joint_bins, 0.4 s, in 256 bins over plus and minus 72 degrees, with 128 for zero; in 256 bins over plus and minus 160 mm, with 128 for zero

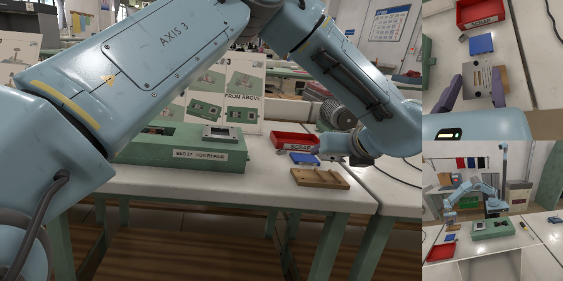R joints 30 56 -48 93 79 89 32, 504 -479 77, 81 1 -59, 1 -100 0, 55. Torso joints 436. Base. Camera -56 -173 298, 93 -1 -36, 3 -100 8

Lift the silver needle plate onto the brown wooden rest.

130 132 130 126 130 128 126 162 128 128 128 128
